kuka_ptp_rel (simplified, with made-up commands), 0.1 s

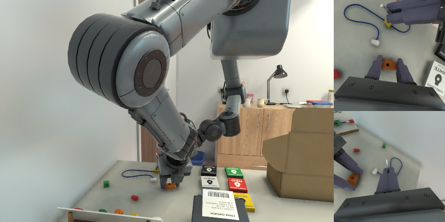R joints -17 25 -75 107 55 -13 154, 250 -3 69, 83 31 -46, 52 -73 44, 4. L joints 46 48 -124 119 10 -35 -137, 208 74 19, 23 -51 -83, -91 -41 0, 38. Torso joints 536. Base. Camera 104 740 380, 17 -97 -18, -99 -17 0

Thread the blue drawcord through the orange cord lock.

R: GRIP(0.0)
L: PTP_REL {A1 0.22, A2 0.29, A3 0.04, A4 0.57, A5 -0.22, A6 -0.27, A7 0.02}
L: GRIP(28.1)
